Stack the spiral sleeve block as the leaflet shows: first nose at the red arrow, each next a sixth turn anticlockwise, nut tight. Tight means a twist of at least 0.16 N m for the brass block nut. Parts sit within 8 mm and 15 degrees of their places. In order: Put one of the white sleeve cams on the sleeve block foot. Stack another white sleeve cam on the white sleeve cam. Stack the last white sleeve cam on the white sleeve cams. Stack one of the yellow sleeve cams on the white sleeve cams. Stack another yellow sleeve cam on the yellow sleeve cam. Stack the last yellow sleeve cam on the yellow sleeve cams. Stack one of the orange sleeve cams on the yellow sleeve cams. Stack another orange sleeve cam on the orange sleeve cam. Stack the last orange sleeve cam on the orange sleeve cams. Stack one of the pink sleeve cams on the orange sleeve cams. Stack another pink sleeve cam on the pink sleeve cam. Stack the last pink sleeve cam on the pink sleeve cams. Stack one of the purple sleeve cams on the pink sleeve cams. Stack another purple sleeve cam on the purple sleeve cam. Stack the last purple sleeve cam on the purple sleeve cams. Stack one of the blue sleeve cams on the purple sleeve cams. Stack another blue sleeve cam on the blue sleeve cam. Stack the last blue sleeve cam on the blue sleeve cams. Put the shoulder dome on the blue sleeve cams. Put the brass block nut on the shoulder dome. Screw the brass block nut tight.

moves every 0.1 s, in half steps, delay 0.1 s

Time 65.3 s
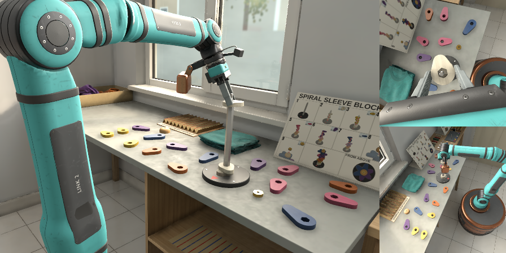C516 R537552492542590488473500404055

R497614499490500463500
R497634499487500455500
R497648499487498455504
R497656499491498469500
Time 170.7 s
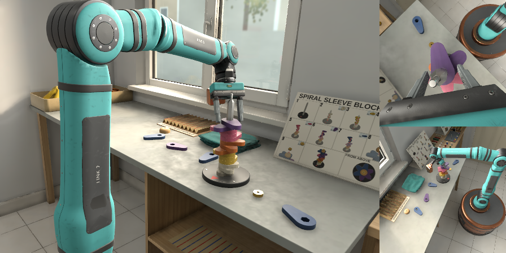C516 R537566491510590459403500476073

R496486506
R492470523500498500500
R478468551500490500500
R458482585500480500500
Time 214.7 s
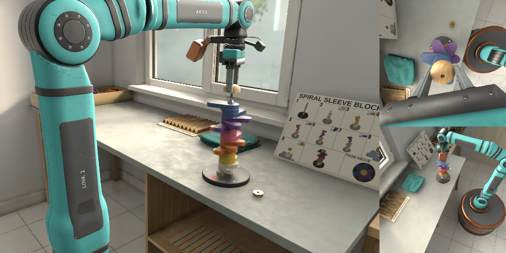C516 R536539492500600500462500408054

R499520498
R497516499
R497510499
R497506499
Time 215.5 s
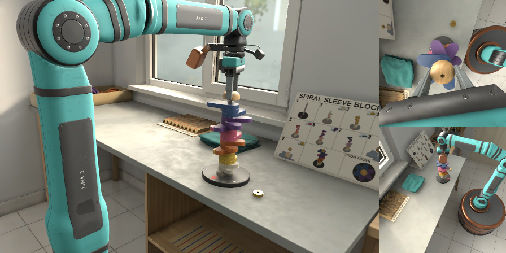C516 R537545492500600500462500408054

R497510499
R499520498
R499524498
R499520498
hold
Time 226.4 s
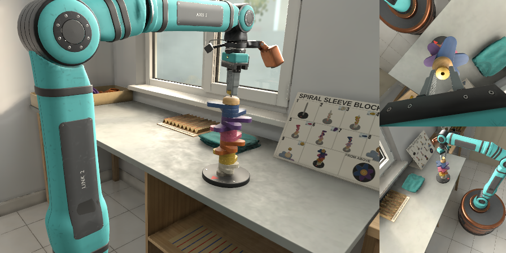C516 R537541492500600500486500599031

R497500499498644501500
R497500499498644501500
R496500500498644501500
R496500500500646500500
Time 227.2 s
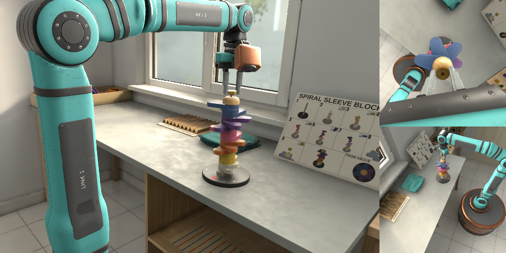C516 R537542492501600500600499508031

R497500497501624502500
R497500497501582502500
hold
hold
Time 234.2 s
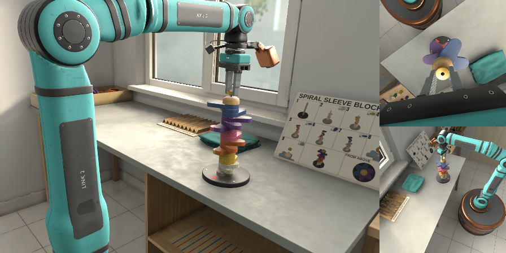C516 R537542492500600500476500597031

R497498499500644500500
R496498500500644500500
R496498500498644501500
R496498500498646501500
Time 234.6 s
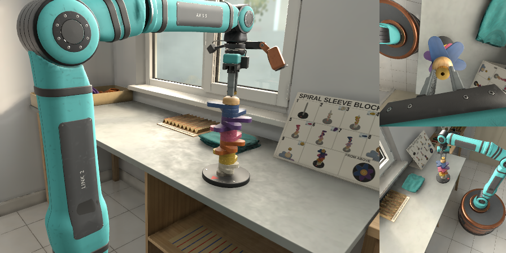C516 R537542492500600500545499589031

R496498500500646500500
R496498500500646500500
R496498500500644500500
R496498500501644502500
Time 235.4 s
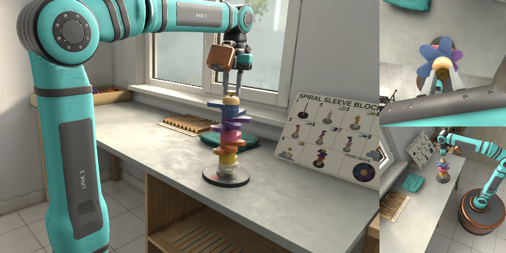C516 R537542492500600500587500450031

hold
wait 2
R498498501500500500512
hold
hold
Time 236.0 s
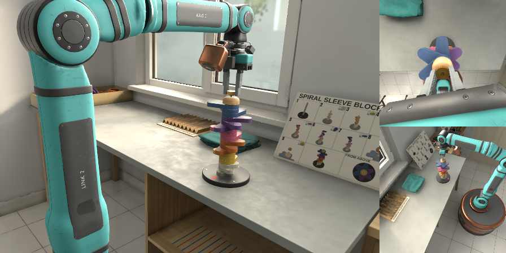C516 R537542492500600500583499445031

hold
hold
R497498499
R497498497500494500500
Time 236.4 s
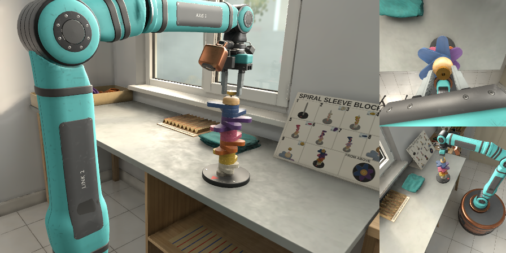C516 R536542492500600500583500445043

R497498497500458500500
R499498498500414500500
R499498498500378500500
R499498498500362500500
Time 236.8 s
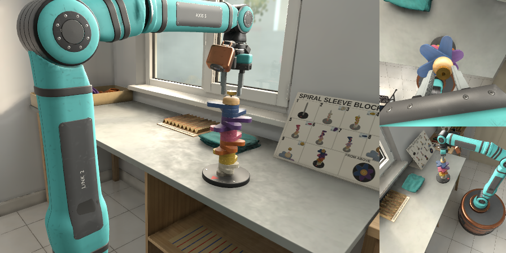C516 R536542492500600500598500478043

R499498498500358500500
R499498498500356500500
R499498498500356500500
R499498498500354500500
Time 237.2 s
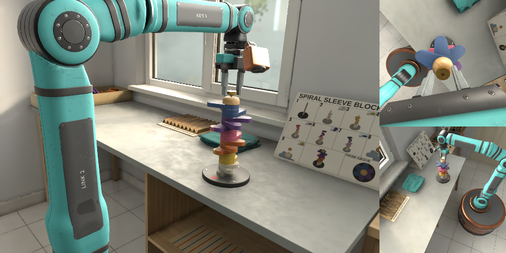C516 R536542492500600500589500547043

R497496499502354499500
R497496499502354499500
R497498499502356499500
R499498498502356499500
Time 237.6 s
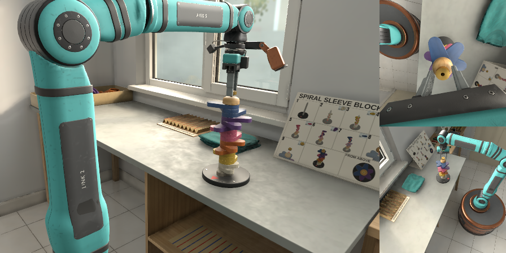C516 R536542492500600500517500599043

R500498500500356500500
R500498500500354500500
R497498499500354500500
R497498499502354499500
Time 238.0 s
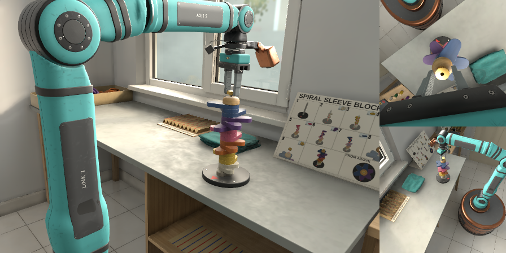C516 R537542492500600499448500585043

R497498499502356499500
R499498498502356499500
R499498498500356500500
R499498498500356500500
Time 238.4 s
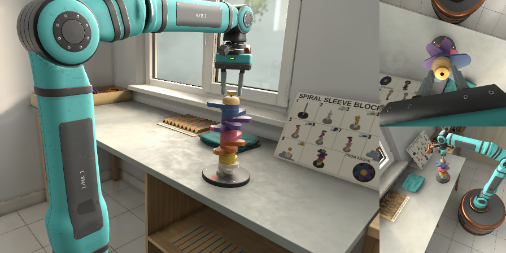C516 R536542492501600500402500521043

R497498499501354502500
R497498499501354502500
R499498498500354500500
R499498498500356500500
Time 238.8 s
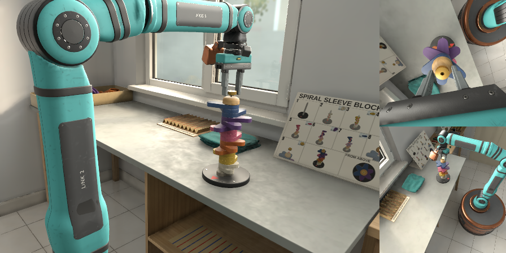C516 R536542492500600500418500443043

R499498498500356500500
R497498499498356501500
R499498498498354501500
R499496498498354501500
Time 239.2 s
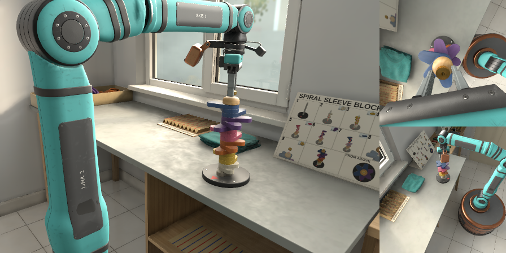C516 R536542492500600500485500401043

R499496498500372500500
R497498499500414500500
R497498497500456500480
hold
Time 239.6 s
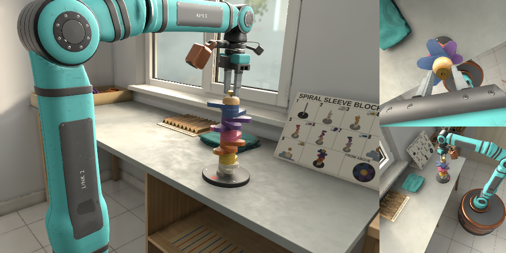C516 R536542492500600500550500413038

hold
hold
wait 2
R497498499500546500500
R498498501500592500500
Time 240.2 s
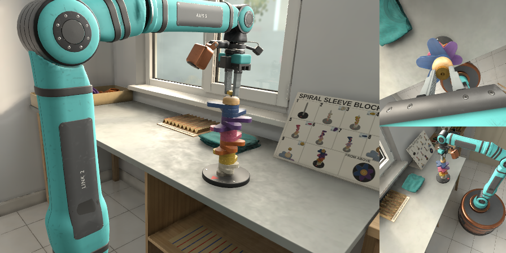C516 R536542492500600500551500414031

R498498501500628500500
R498498501500640500500
R498498501500644500500
R498498501500646500500
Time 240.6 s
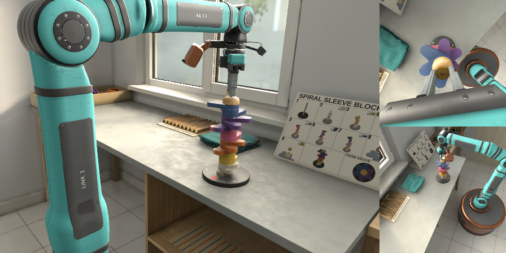C516 R536542492500600500486500401031

R498498501500646500500
R497498499500646500500
R497498499500644500500
R497498499500644500500
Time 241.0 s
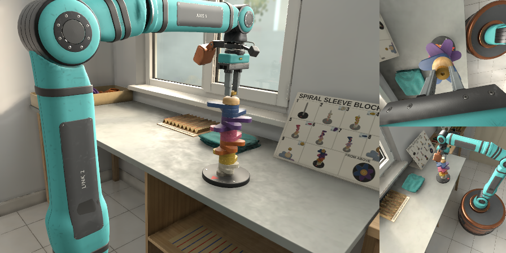C516 R536542492499600500424500435031

R497498499500644500500
R497498499500646500500
R497498499500646500500
R497498499500646500500
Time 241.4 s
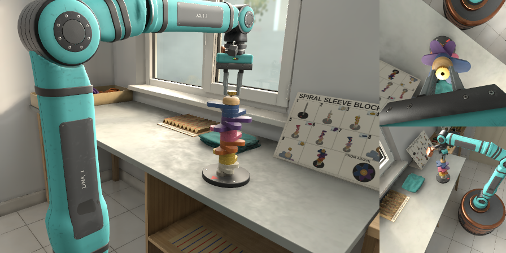C516 R537542492500600500402500520031

R497498499500644500500
R497498499500644500500
R497498499500644500500
R497498499500646500500
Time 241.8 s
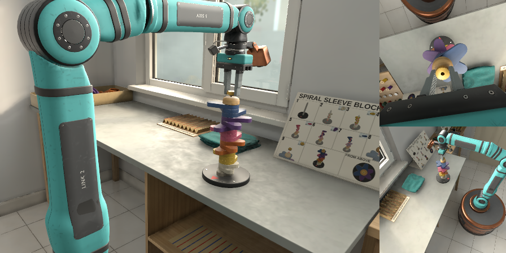C516 R537542492500600500439500579031

R497498499500646500500
R496498500500646500500
R496498500500644500500
R496498500500644500500
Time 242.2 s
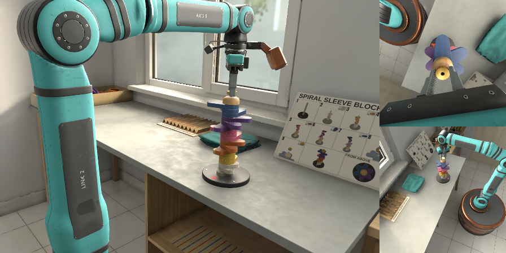C516 R537542492501600500526500597031

R496498500501644502500
R496498500501646502500
R496498500501646502500
R496498500500646500500
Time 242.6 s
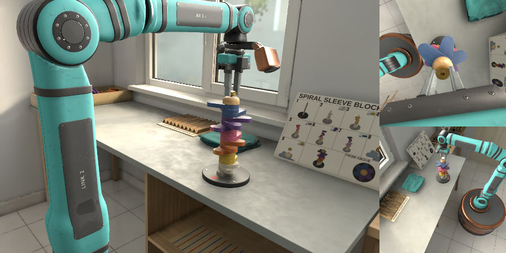C516 R537542492500600500583500556031

R496498500500646500500
R496498502501644502500
R496498502501624502500
R496498502501582502500
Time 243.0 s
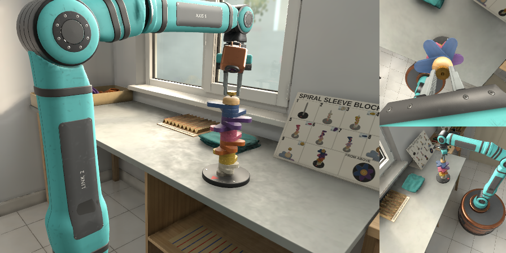C516 R537542492500600500598499478031

hold
hold
hold
hold
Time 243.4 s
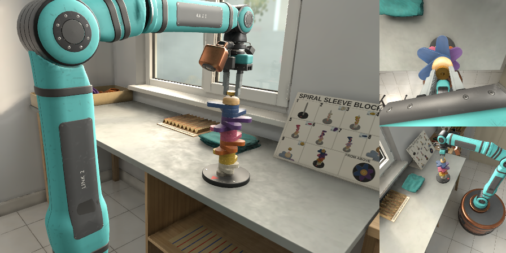C516 R536542492500600500583500445031

R498498501500500500512
hold
hold
hold
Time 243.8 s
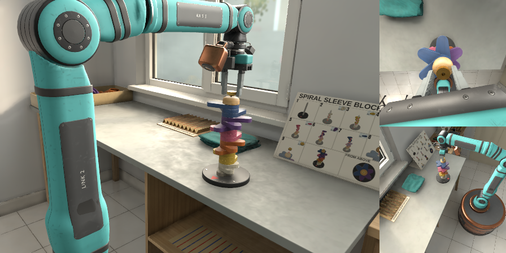C516 R536543492500600499583500445043

R498498496502494499500
R499498498502458499500
R497498499500414500500
R497498499500378500500
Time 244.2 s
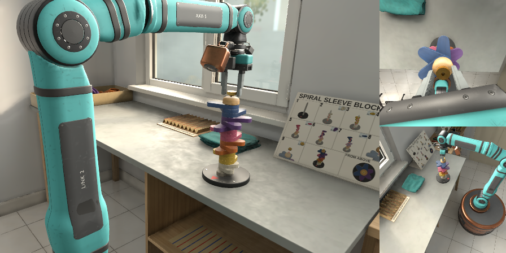C516 R536543492500600500592500461043

R499498498500362500500
R499498498500356500500
R499498498500356500500
R499498498500356500500
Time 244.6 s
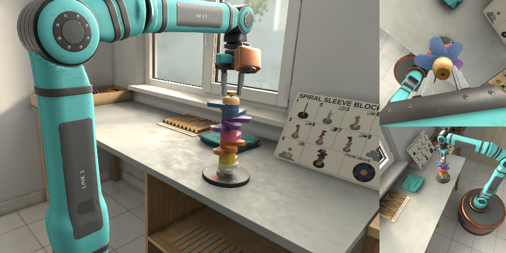C516 R537543492500600500593500537043

R497498499500356500500
R497496499502354499500
R497498499502354499500
R499498498502354499500
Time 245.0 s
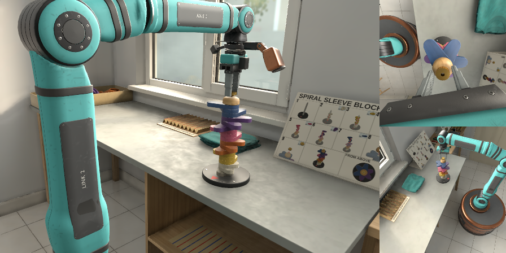C516 R536542492499600500536500593043

R499498498502356499500
R499498498502356499500
R497498499502356499500
R497498499502354499500
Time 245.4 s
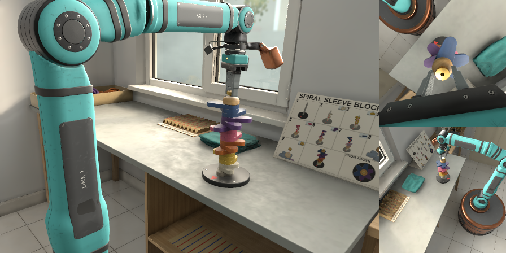C516 R536543492500600500457500590043

R497498499500354500500
R499498498500354500500
R499498498500356500500
R499496498500356500500
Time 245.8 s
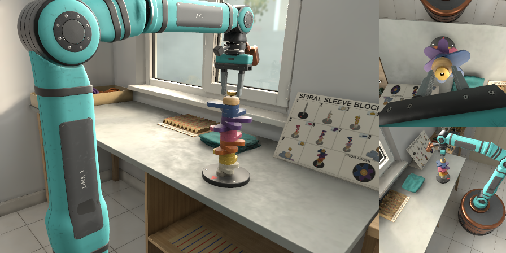C516 R536543492500600500408500540043

R497496499500356500500
R497498499501356502500
R497498499501354502500
R499498498501354502500
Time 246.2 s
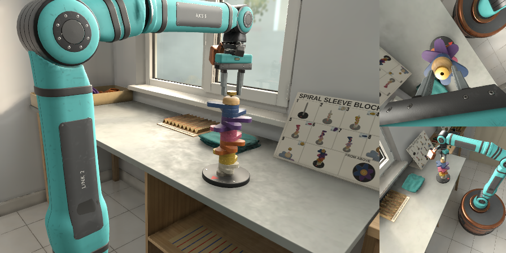C516 R536542492500600500408500461043

R499498498500354500500
R499498498500356500500
R499498498500356500500
R499498498500356500500
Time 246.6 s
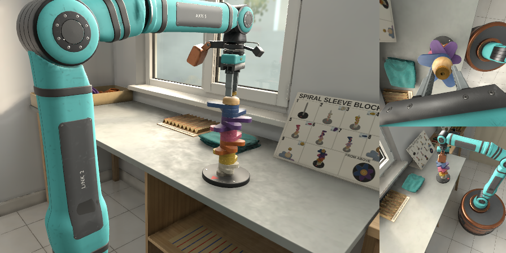C516 R536543492500600500475500403043

R499498498500354500500
R497498499500372500500
R497498499498414501500
R497498499498456501480
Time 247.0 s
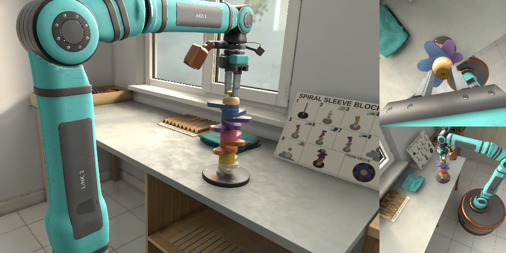C516 R536543492500600500545500411043

hold
hold
hold
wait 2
R497498499500546500500
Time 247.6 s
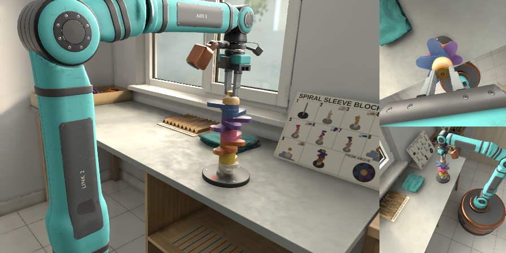C516 R536543492500600500551500414031

R498498501500592500500
R498498501500628500500
R498498501502640499500
R498498501502644499500
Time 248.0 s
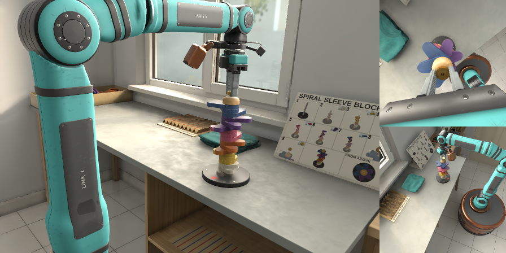C516 R536543492499600500506500400031

R498498501500646500500
R498498501500646500500
R497498499500646500500
R497498499499646498500
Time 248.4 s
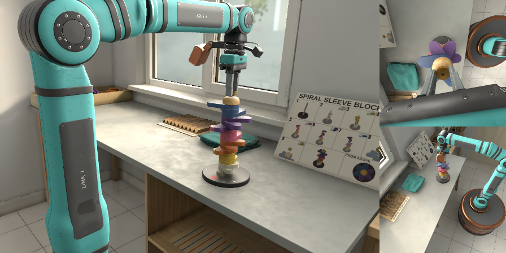C516 R536543492499600500439499421031

R497498499499646498500
R497498499499644498500
R497498499502644499500
R497498499502644499500
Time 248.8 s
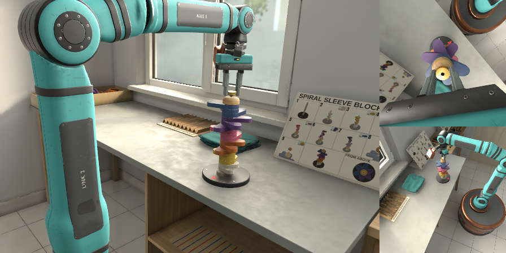C516 R537543492500600500401500490031

R497498499500646500500
R497498499500646500500
R497498499500646500500
R497498499500644500500
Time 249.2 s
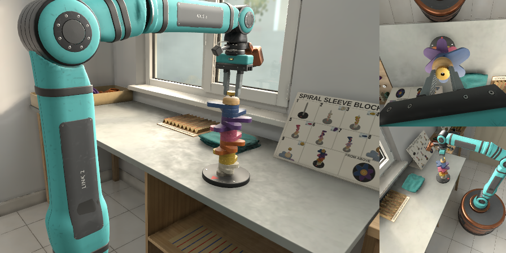C516 R537543492500600500432500573031

R497498499500644500500
R497498499500644500500
R497498499500646500500
R496498500500646500500
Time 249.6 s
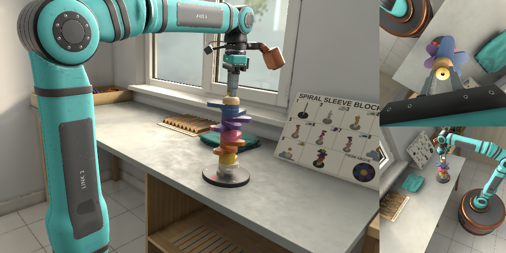C516 R537543492500600500506500600031

R496498500498646501500
R496498500498644501500
R496498500500644500500
R496498500500644500500
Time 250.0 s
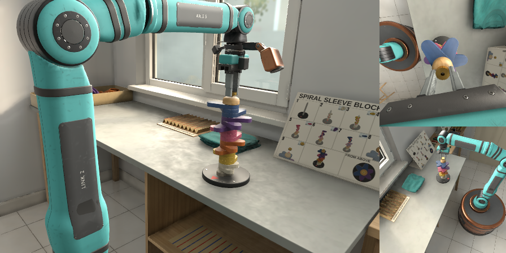C516 R537543492500600500570500572031

R496498500500646500500
R496498500501646502500
R496498500501646502500
R496498500501624502500
